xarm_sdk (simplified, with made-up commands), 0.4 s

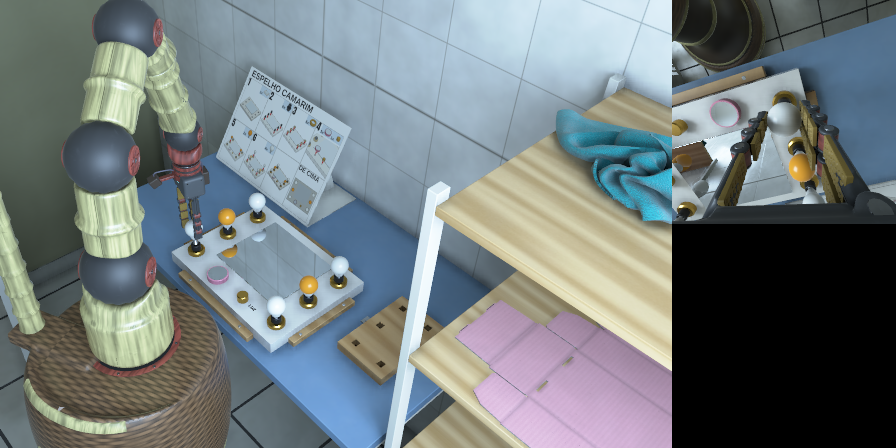R 452 134 122, 0 0 -100, 61 79 0, 42. Base. Camera -645 -665 1307, 70 27 -66, 40 -92 5
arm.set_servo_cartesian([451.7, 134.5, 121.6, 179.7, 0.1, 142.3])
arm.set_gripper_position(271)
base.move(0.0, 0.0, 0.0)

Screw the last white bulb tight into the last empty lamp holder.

arm.set_servo_cartesian([452.1, 135.2, 111.6, 179.7, 0.1, 142.3])
arm.set_gripper_position(251)
base.move(0.1, 0.0, 0.0)
